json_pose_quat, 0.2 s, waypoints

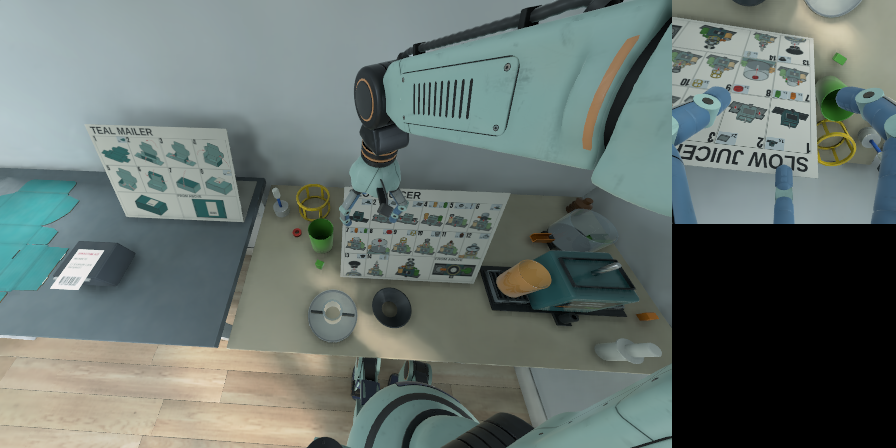R 351 222 1053, 0 -1 -100, 21 98 -1, 98, tips 0 -57 146, 49 28 147, -49 28 147. Base. Camera 42 226 1462, 52 12 -85, 23 -97 0
{"arm": {"position": [0.351, 0.222, 1.053], "rotation": [0.000, -0.105, -0.994, 0.007], "gripper": 0.098, "thumb": [0.000, -0.057, 0.146], "index": [0.049, 0.028, 0.147], "middle": [-0.049, 0.028, 0.147]}, "base": [0.000, 0.000, 0.000]}

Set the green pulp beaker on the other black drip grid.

{"arm": {"position": [0.359, 0.258, 1.067], "rotation": [-0.002, -0.183, -0.983, 0.002], "middle": [-0.049, 0.029, 0.147]}}
